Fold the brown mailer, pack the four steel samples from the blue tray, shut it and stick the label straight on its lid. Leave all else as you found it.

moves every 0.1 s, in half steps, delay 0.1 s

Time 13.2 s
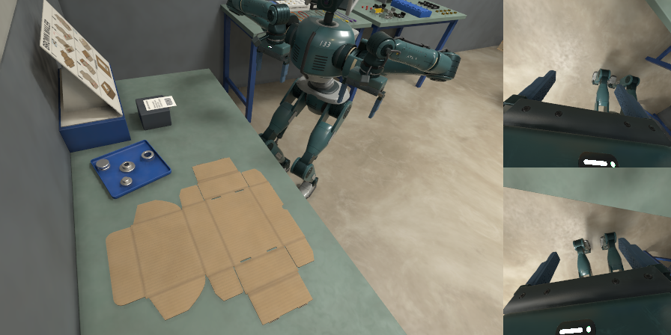C545 R529627508500600500426500567110e494582573 L601626457500600499425501566110e670591479

hold
B500501500
B502502499
B503505498
B505507497
B506510496
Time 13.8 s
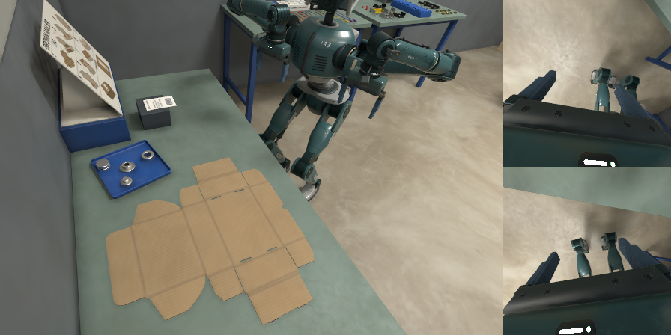C545 R529627507500600500426500567110e494582572 L600626456500600499426501567110e670591477

B508512495
B509514494
B511517493
B512519493
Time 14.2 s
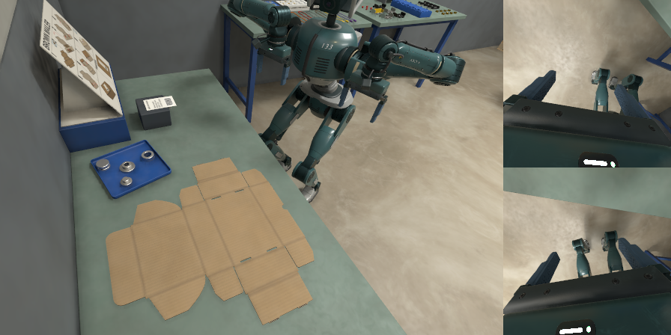C545 R530627501500600500427500569110e496582566 L600626449500600499427501568110e670591468

B513521492
B515522491
B516524490
B517526489
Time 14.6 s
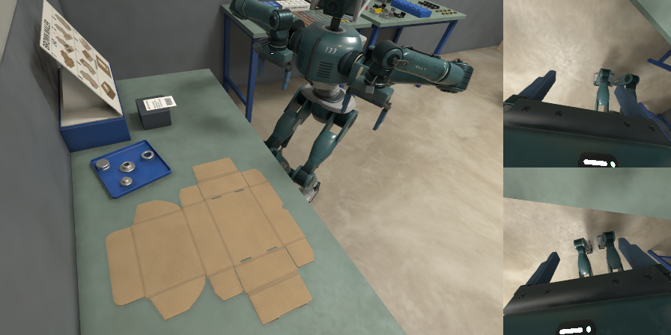C545 R530627493500600500429500570110e498582560 L600626440500600499428501570110e670591458

B518528488
B520530488
B521532488
B521533487
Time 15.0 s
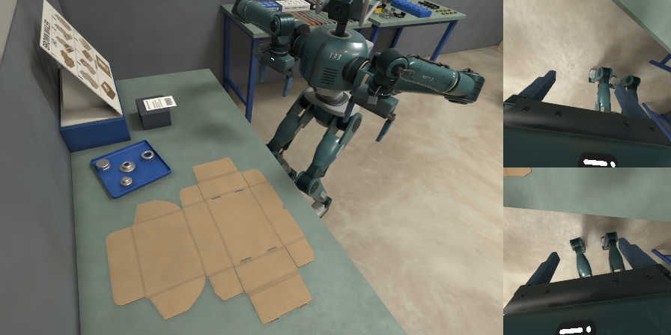C545 R530627481500600500431500573110e501582549 L598626425500600499431501572110e669591441

B522534486
B523534486
B524535485
B524537485
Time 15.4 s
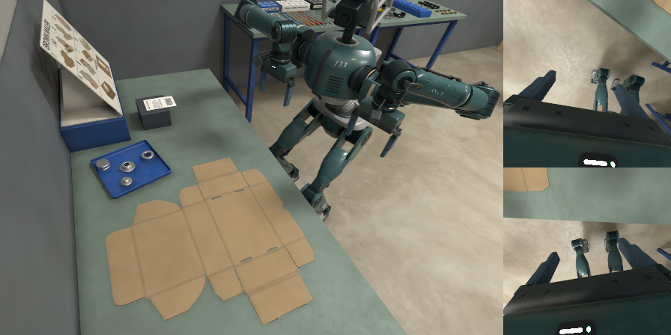C545 R530627466500600500435500576110e504582536 L595626408500600499434501575110e667591421

B524538485
B525538485
B526538484
B526539484
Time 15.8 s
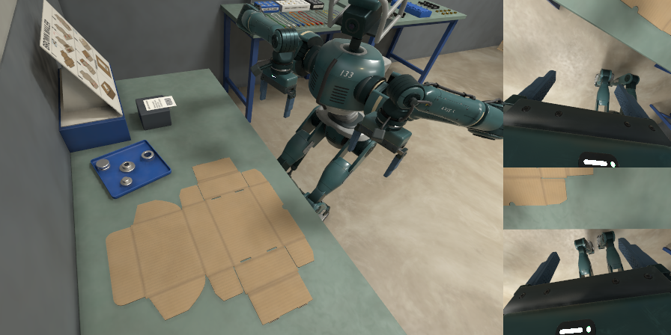C545 R530627450500600500438500579110e506582521 L592626389500600499438500578110e664591398

B525539484
B525539484
B525538484
B525538485
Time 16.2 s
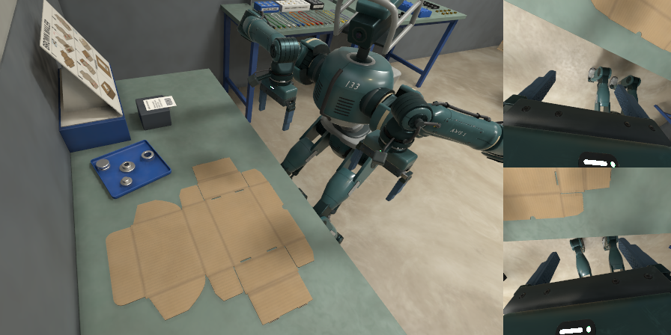C545 R528627433500600500442500582110e508582505 L587626369500600499442500581110e659591375

B525538485
B525537485
B524536485
B523536485
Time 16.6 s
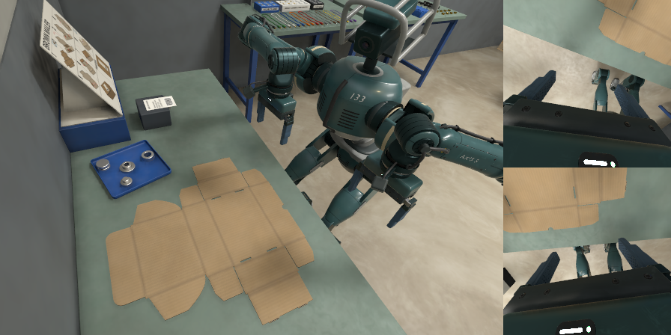C545 R525627417500600500446500584110e509582490 L581627350500600499446500584110e654591352

B523535486
B522533487
B521532487
B520531487
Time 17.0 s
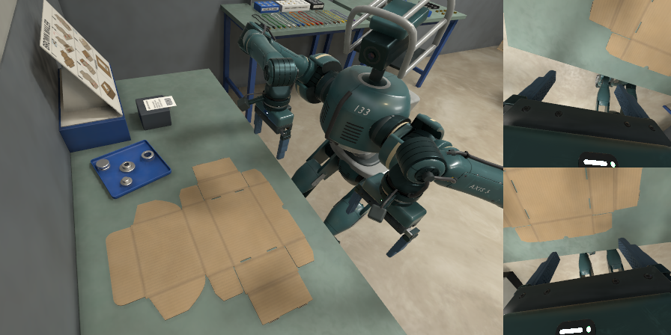C545 R522627402500600500450500587110e509582476 L575627332500600499449500586110e648591332

B519529488
B518527489
B517526490
B516524490
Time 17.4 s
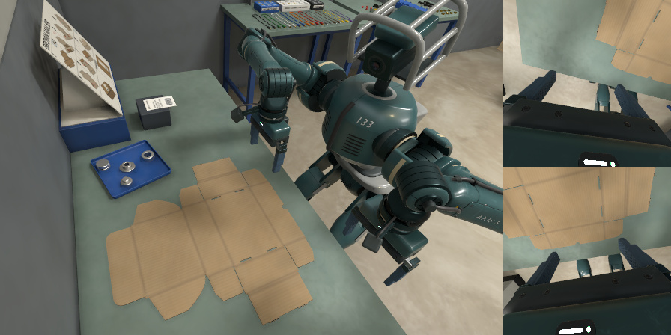C545 R519627390500600500453500588110e509582464 L570627318500600499453500588110e642591315

B515522491
B513520492
B511518493
B510516493
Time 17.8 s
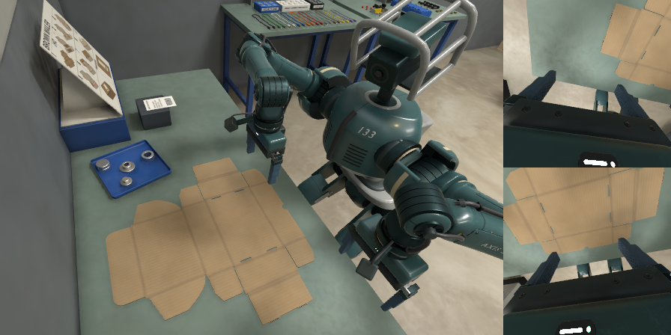C545 R517627381500600500456500590110e508582454 L565627308500600499455500589110e637591302

B509514494
B508512495
B506509497
B504506498
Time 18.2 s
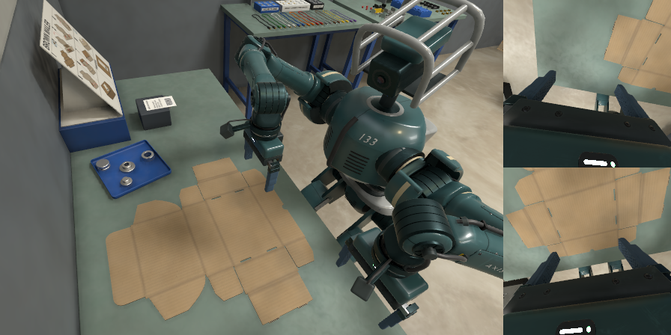C545 R515627375500600500458500591110e508582449 L562627301500600499457500590110e634591294

B502504498
hold
hold
hold
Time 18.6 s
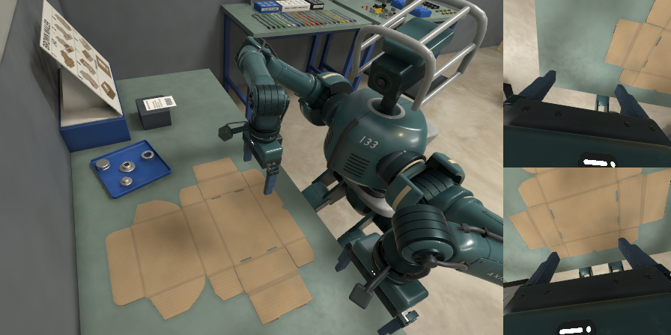C545 R515627373500600500458500591110e508582447 L561627299500600499457500590110e633591291

hold
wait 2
R502500499499500498500
R506502495496498497500
R511504490495498496500
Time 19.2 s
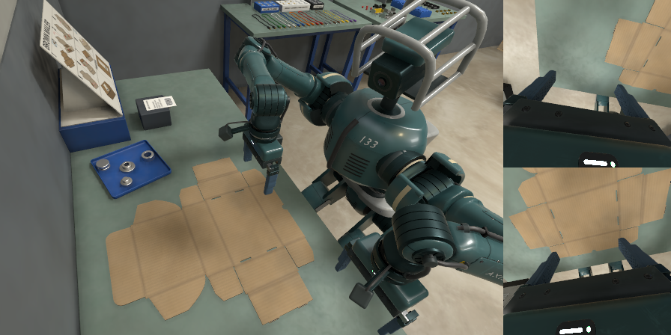C545 R515627373501600500458500591110e508582447 L561626299500600499457500590110e633591291

R515504486492498493500e500498500
R521504480488496490500e501496502
R526506476486496487500e501498502
R530506471486496485500e500502500
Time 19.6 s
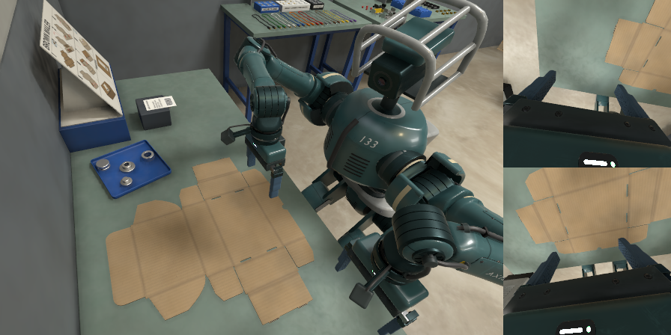C545 R518628370506600494456508589110e508582447 L561626299500600499457500590110e633591291

R535502468483496484500e498502501
R541500466479496481500e497502504
R543498462476496479500e498502505
R546496458475498477500e497502504
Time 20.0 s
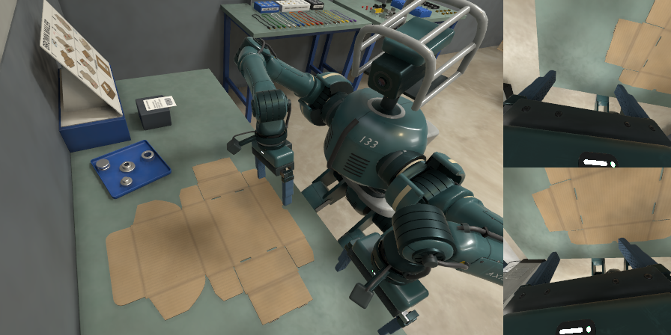C545 R526629363519596481456525586110e508583447 L561626299500600499457501590110e633591291

R550490457474500475500e497502504
R549484455470502473500e497504504
R547478451469504471500e497504504
R544470450469506471500e497504504
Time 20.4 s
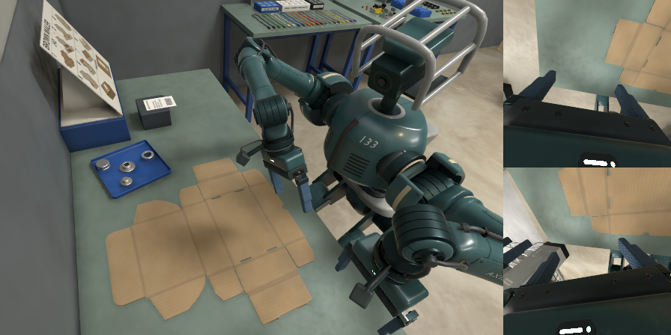C545 R537627353536585462463550578110e507583448 L561627299500600499457500590110e633591291

R540466450468510469500e496504505
R533462450466514468500e495504507
R522456451467518467500e496504506
R511454452469524466500e496506505
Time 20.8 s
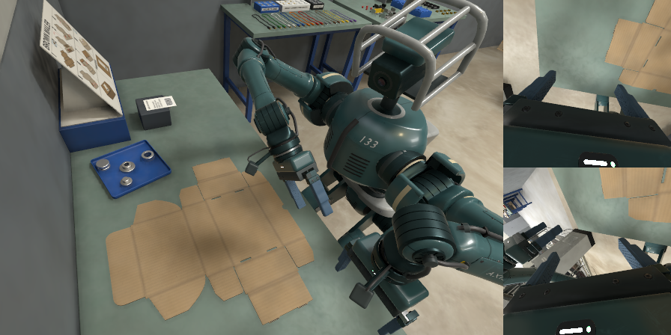C545 R546619342550563440483575564110e507584449 L561626299500600499457500590110e633591291

R500452453470530464500e494508505
R486452455475536459500e494508505
R468452460481544449500e494510505
R452454464489550434500e492514506
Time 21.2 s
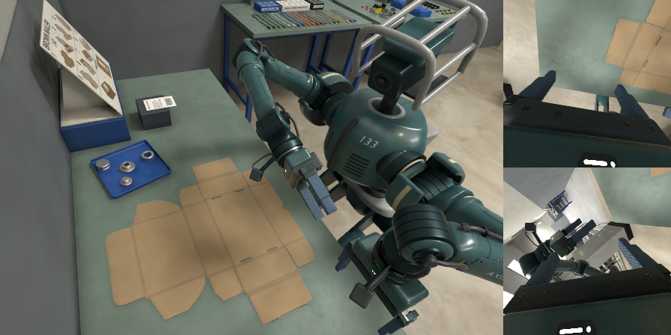C545 R546609331547533419519586547110e506585450 L561626299500600499457501590110e633591291

R438462471498556409500
R430472482508556384500
R436486493516546373500
R445496499516534373500
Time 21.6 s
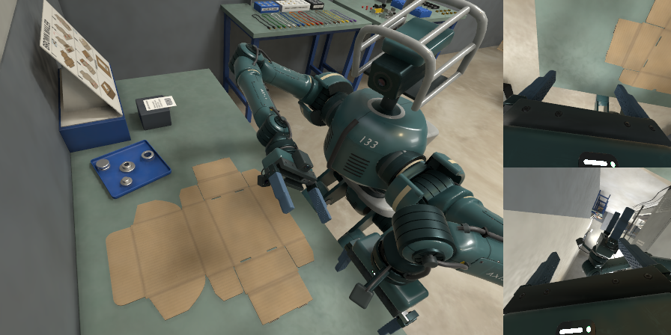C545 R533600325522509403584549524110e503589451 L561627299500600499457500590110e633591291

R458502501513528376500
R464508505512524379500e488530506
R468510508511522382500e490524507
R468516508510522384500e491524505
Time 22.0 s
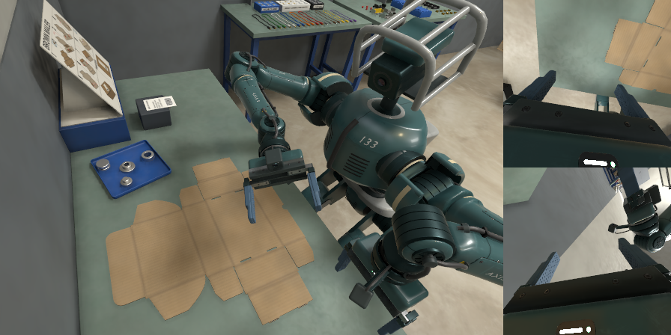C545 R523601325505507400590455502110e500596453 L561626299500600499457500590110e633591291

R468522508511522386500e493522504
R468530508514526387500e495518503
R469538509515530389500e496512502
R468550512517534392500e497506504
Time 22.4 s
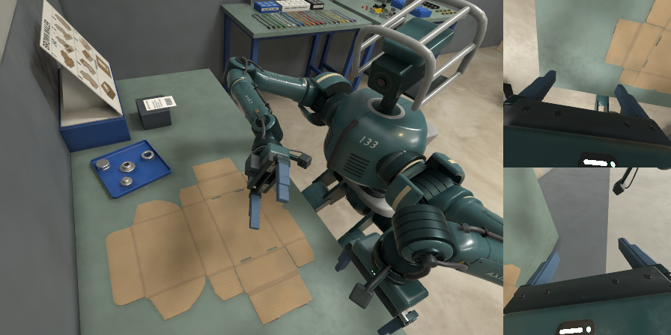C545 R516606327496516401520403483110e499601454 L561627299500600499457500590110e633591291

R465562516523538396500e500500500
R464574521528544402500e504488498
R462582531534552408500e506478499
R463584542538558417500e511468495
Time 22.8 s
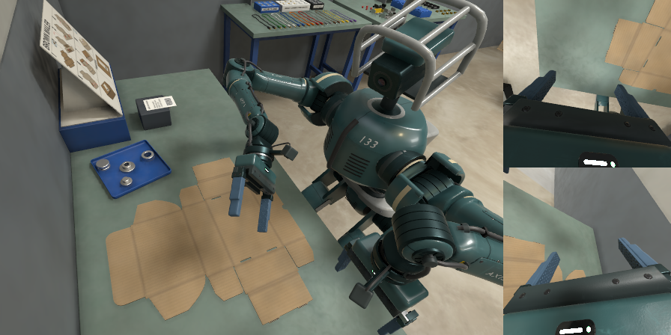C545 R507622331488543411431431476110e499599454 L561626299500600499457501590110e633591291

R464582552539562428500e512466494
R466572560540562439500e513464495
R468562568539562449500e516460496
R472550573538562456500e518460495
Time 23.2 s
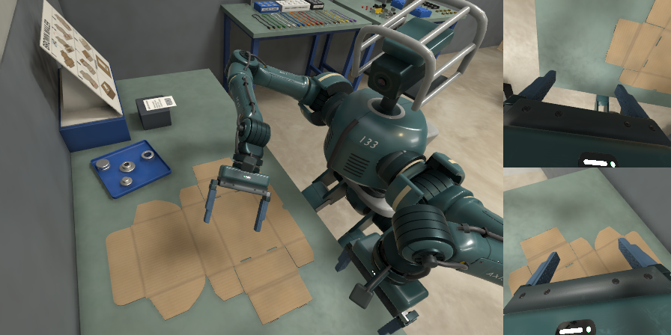C545 R500637342483572433403477500110e501594453 L561626299500600499457500590110e633591291

R477538573536560461500e518462495
R481524573532556466500e519462497
R486514570528554472500e520464499
R490508564526552476500e519470497
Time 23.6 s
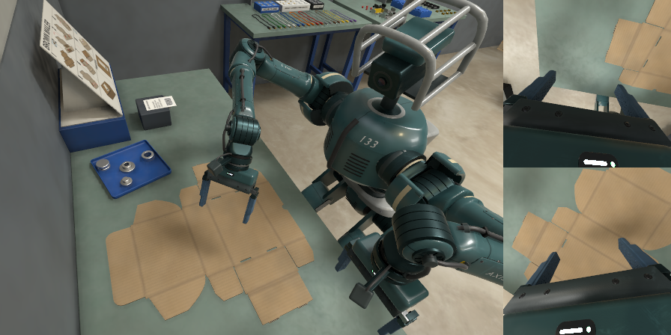C545 R494646358484592463409501542110e505585453 L561626299500600499457500590110e633591291

R495502556523548479500e518472495
R500496552521542480500e517474498
R500492545519538484500e515478499
R501490538516532487500e513482500
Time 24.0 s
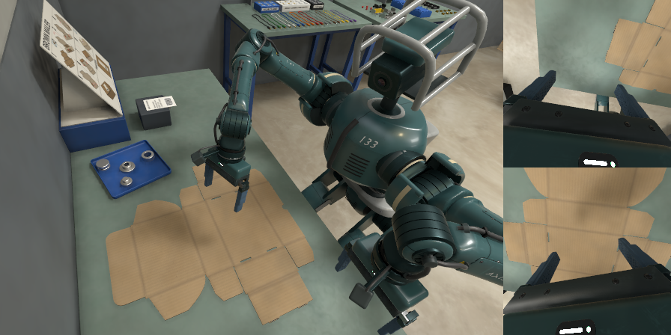C545 R493646372491599486432504573110e509579453 L561626299500600499457500590110e633591291

R503490532512528489500e512484501
R502490526509524491500e510486502
R504492521508518494500e506490499
R503494514506514495500e504494500
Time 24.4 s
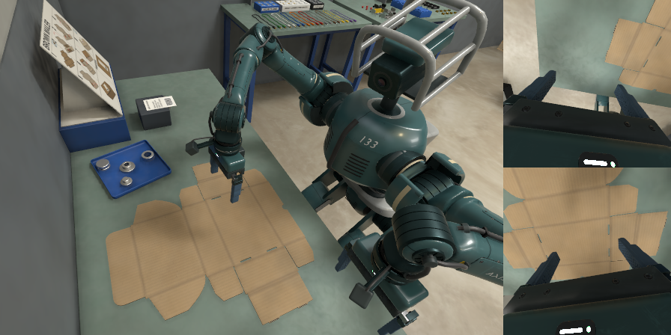C545 R494644379497600497451502587110e511575453 L561626299500600499457500590110e633591291

R500496509503508496500e504496498
R499498503502502499500
R500500500
R500500500500500500500
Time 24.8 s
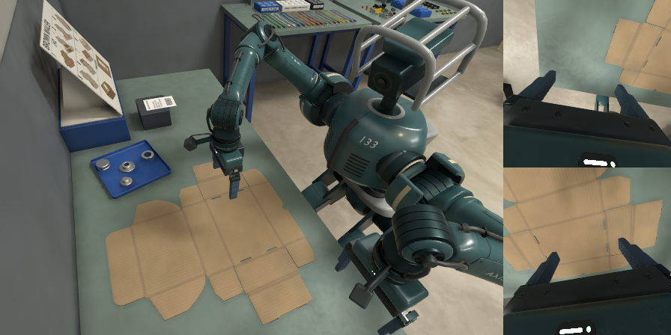C545 R494643381500600500457500590110e512574453 L561627299500600499457500590110e633591291

hold
R500502500500500500490 L500500500500500500460
R500520500 L478516505500500500460e480500497
R500550500 L444538513500500500460e453494495
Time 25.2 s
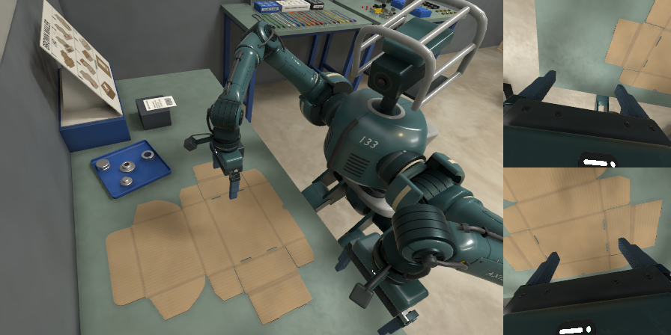C545 R494643381500600500457500590108e512574453 L561626299500600499457500590107e633591291

R498570501 L422554515500500500460
R500574500 L419558517500500500460
R500554500 L419556517501500502460
R500522500 L417556518501500502460e421506504
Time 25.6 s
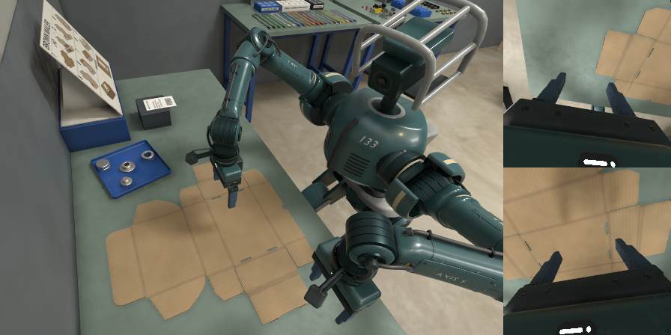C545 R494658381500600500457500590100e508580451 L544639303501600499458501591067e616588292

L417556518501498502460
L417556518501498502460
L417556518499500503460
L417556518498500501465
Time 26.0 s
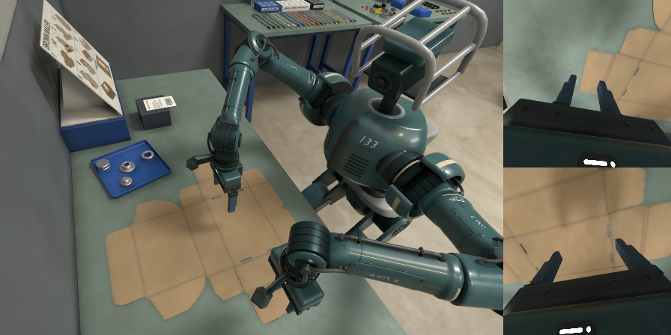C545 R494660381500600500457500590100e508580451 L528650306501600500457500590035e602590293

L417556518
L417556518501500502500e420524532
L440540511e444516527
L475516504
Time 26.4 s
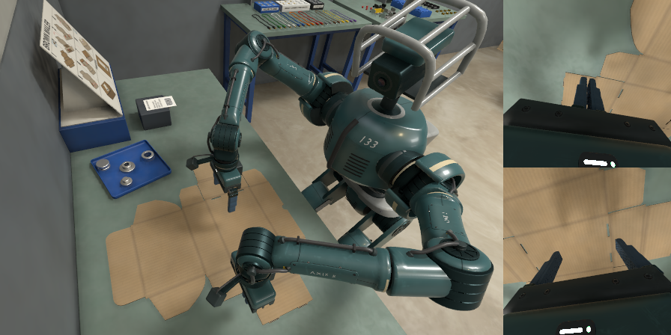C545 R494660381500600500457500590100e508580451 L510662310501600500457500590000e583595300

L496502500
hold
hold
R499516503 L499522498
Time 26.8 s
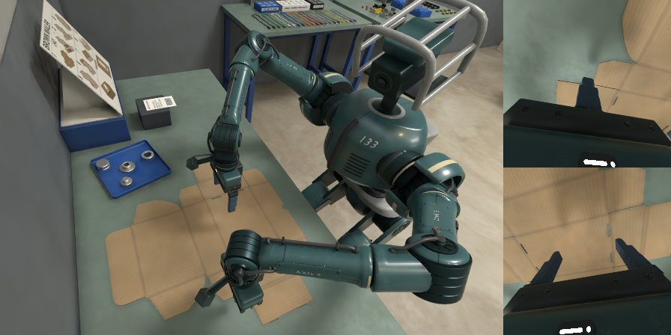C545 R494659381500600500457500590100e508580451 L507665311500600500457500590000e580596301

R499540507 L497558499
R499558507 L497564499
R499564503e477544498 L500538500
R500550500e478544500 L501518502
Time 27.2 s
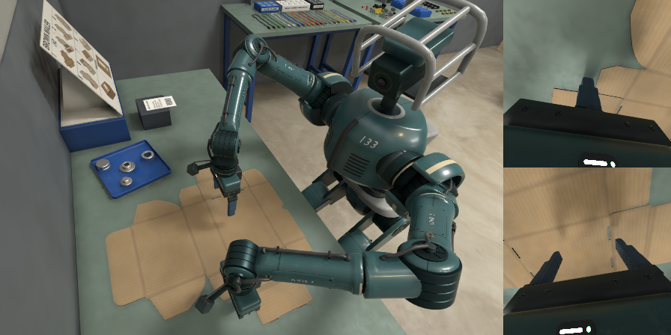C545 R494667382500600500457500590100e506583451 L506674310500600500457500590000e578600300

R500530500 L500514500
R500516500500500500500 L500512500
R501514502 L500512500
R500514500 L500514500
